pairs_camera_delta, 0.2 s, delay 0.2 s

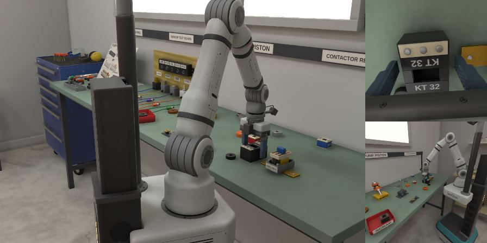R 267 111 1430, 0 96 29, 57 24 -78, 82. Camera 567, -1 -95 -30

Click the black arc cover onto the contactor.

position x=-1 y=+5 z=+1 rotation rx=+0.1 ry=+0.0 rz=-0.1 grip=-40
